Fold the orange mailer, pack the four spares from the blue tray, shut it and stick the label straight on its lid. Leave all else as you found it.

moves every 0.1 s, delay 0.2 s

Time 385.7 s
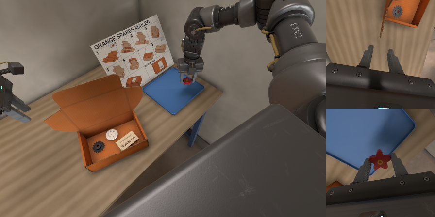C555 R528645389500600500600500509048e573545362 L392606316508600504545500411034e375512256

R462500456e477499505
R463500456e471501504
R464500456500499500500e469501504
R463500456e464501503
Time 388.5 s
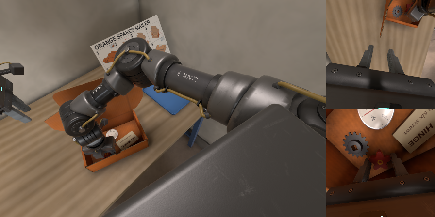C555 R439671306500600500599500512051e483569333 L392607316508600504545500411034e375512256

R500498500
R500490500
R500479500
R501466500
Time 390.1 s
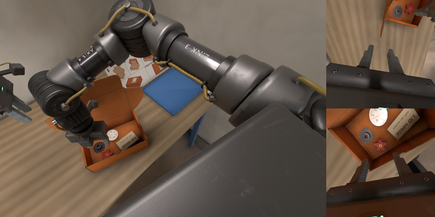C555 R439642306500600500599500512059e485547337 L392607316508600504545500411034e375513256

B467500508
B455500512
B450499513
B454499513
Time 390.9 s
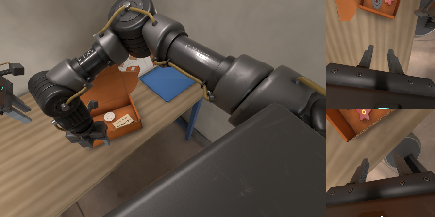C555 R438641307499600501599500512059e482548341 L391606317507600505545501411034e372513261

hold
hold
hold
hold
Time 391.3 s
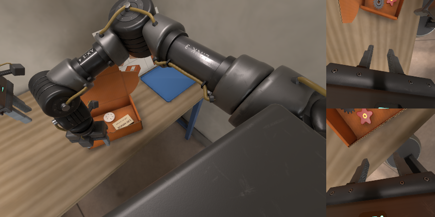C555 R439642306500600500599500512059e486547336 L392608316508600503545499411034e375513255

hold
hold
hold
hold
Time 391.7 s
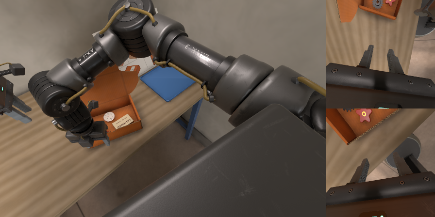C555 R439642306500600500599500512059e485547336 L392607316508600504545500411034e375513256

R503494505500495500500 L502499511
R505490514500490501497 L502500528500501500500
R508485523500485501500 L502500545500502500500
R510482528500482501500 L502500555500503501500
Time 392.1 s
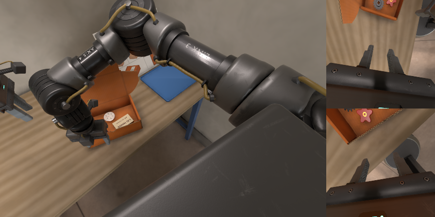C555 R439640308500600500599500516059e485547338 L392607320508600504545500411034e376513259

R511479529501480501500 L503501558500503501500e544524546
R511478528501479501496 L503502554e549531546
R511479527501479501500 L503509535501501500500e534528531
R510479528501479500500 L502515517
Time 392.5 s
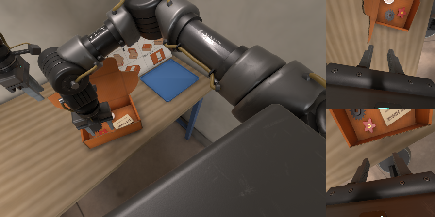C555 R443633318498600501591502541052e492539343 L393607340508600503542499409034e390519273

R509480527501480500500 L500513504
R508480527500480501497
R510481528500479501500
R511482529501479501500
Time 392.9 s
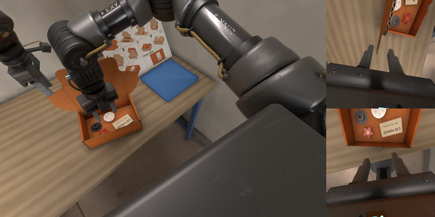C555 R448624330497600501575502566049e501531347 L394612348508600504541500409034e399528282

R512484529501479501500
R511486528501480501496
R510488527501480501500
R509489527500479501500e516487503
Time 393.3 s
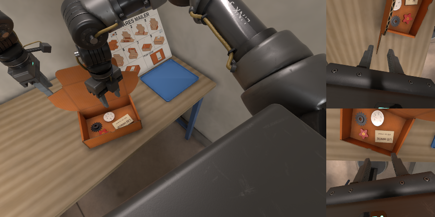C555 R452617341495600501553502585045e510525351 L393612347508600504541500409034e399528282

R510489528500479501500
R510491528501480501496
R510492528501480501500
R510493528501479501500
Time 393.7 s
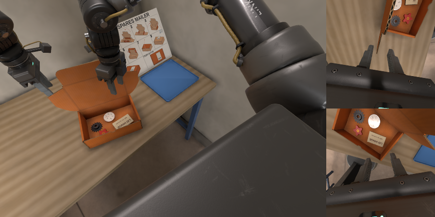C555 R456613353494600499526502596041e517520352 L393612348508600504541500409034e399528282

R510493528501479501500
R511494528501479501497
R511494528501480501500
R511494528501479501500
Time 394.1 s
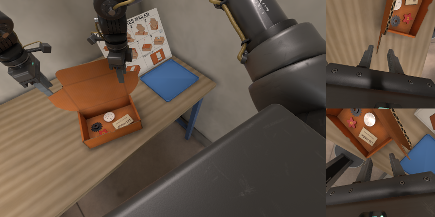C555 R460610364492600499497501600038e522517353 L393612347508600504541500409034e399528282

R510495528501479501500e504504503
R509498525501481500500e504508504
R506507518500487500500e501513505
R502514508500493500497e498510503
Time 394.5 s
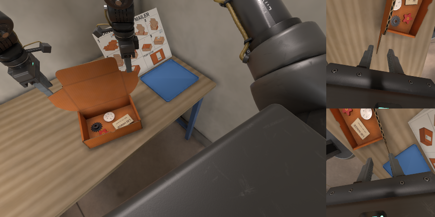C555 R464608376492600497468500595038e524516354 L393612348508600504541500409034e399528282

R500512502500497500497e498507502
R499504500501499500497
R500500499500500500497
R500500499500500500497
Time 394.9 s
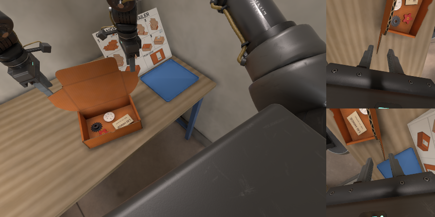C555 R465612379492600496459500591038e524520355 L393612347508600504541500409034e399528282

R500500500500500500497
R500500500500501500497
hold
R500500500500500500500
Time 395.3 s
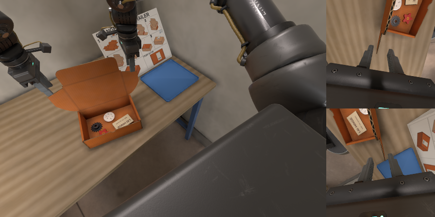C555 R465612379492600497459500591035e524521355 L393612347508600504541500409034e399528282

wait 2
R500505500 L500505500
R500511500500500500497 L500512500500500500497
R500519500 L499519500
R500523500501499500493 L499523500
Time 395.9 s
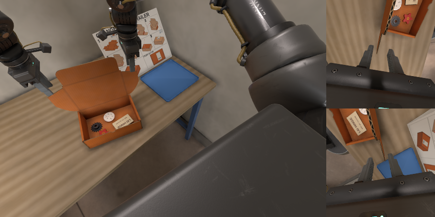C555 R465613380492600497459500591035e524521356 L393613348508600504541500409034e399528282

R500524499501499501500 L500524499501500501493
R501521498502499501493 L501521498502500501500
R502512496503500502500e507510505 L501512497503500501493
R501503496504500502493 L502504496504500502500
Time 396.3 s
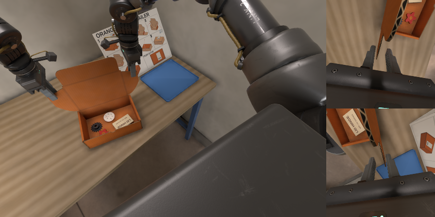C555 R465621379492600497458499591026e523526357 L393622347507600504541501409025e398534283

R501499497 L502499496503500501493
R500499498501500500496 L501499498
L500500500500500500496
R500500500500500500497
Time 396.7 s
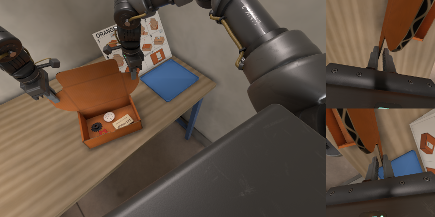C555 R466624378490599501458495591012e526529358 L394625346505599508541505409011e393534280

L500500500500500500497
R501500499500501500500 L500500499500499500500
R501501498500506500500 L501500497500494500500
R502501496499512501497 L502500495500487499500
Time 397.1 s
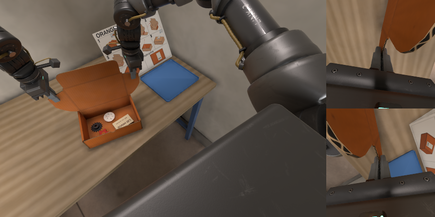C555 R466624378490599501458494591002e526528358 L394625346506599509541506409002e393534280

R502501493499520501500 L504500493500479499500
R503501490499527501500 L506500492500474498504
R502501489499530501504 L507500492500471498500
R501502488499531501500 L508500492500470498500
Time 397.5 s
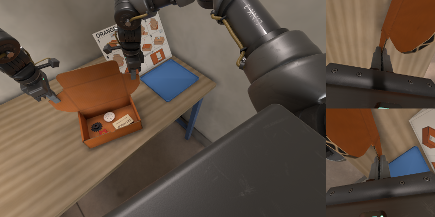C555 R466624377490599503474495596002e528529359 L395625345505599510556506417002e390534278

R499501489499531501500 L509500493500469498500
R498501489498531501500 L510500494500469498500
R497501489498530501500 L511500496500470498500
R496501489499530501500 L511500497500470498500
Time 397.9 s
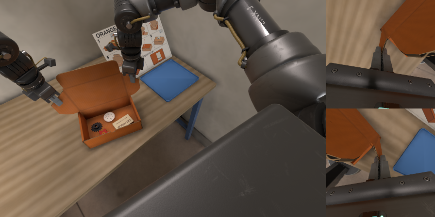C555 R466625372489599506516495599002e530532360 L398625342502599512585505447002e385536276

R494501490499531501500 L511500498500470498500
R493501491499531501500 L512500499500470498500
R492501492499531501500e486503497 L512500500500470498500e510501507
R492502492499530501500 L512501501500470498500e510499507
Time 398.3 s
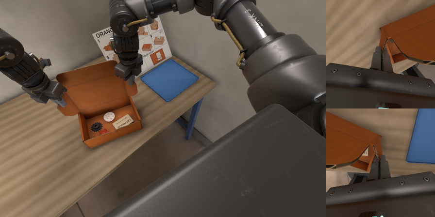C555 R465625368491599509556498583002e528534360 L402625340499599513599503487002e385538276

R492503491501529502500 L513502500503471499500e505502504
R494505489505527504500 L513504497507473501500e497506499
R499510484512519507500 L512509490514482504500e485508490
R505515479520510510500e493503498 L511514482521492508500
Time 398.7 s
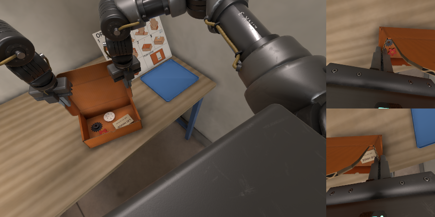C555 R461625365493599513585499552002e523535359 L406625340495599514596501530002e387539278

R509520477525503511500e480502493 L511519478525498510500
R509521479525501511500e461505485 L510521479525500510500
R507519483521500509500e450506478 L507519484521500508500
R504515489515500507500e451504475 L505515489515500506500
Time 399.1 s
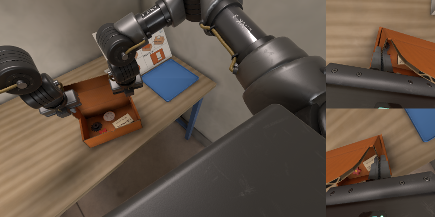C555 R463630358483590539593502536002e518537358 L411630335481590539589499545002e380543273

R502508495508500503500e470500483 L503508495508500503500
R501503498 L502503498
hold
hold
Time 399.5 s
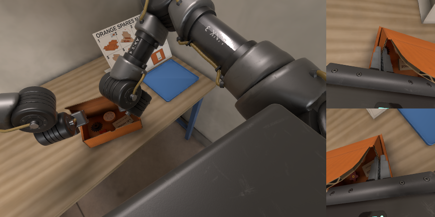C555 R465636352474576559593504536002e502539349 L414636330473576559589497545002e381551274

R500500500500500500500
R500500500500500500516 L501500500499501500490
hold
hold
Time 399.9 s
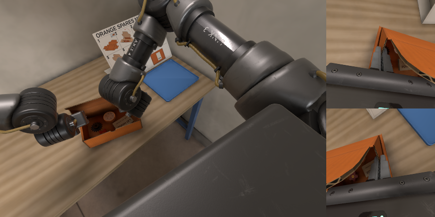C555 R465636352474576559593503537002e501538349 L413636330473576559589497545002e381551273

hold
R502495497e496492496 L500501500500500500500
R505487490e487480488
R506480485e481470480
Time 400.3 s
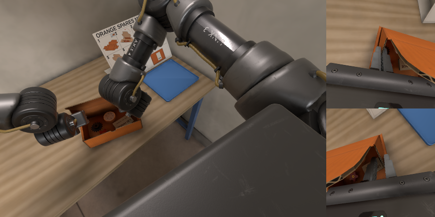C555 R465636352474576559593503536018e501538349 L414636330473576559590497544002e381551273

R507478483e480466476
R510482487e486471480
R514486495e498480492 L500500500
R518486509497506501505e519482508
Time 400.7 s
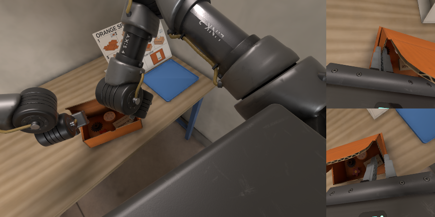C555 R468628346474576559593503537018e495528342 L414636330473576559590498544002e381551274

R520482524491517503500e545476522
R514476531486526505516
R502471530484532506500
R491469526483534506513
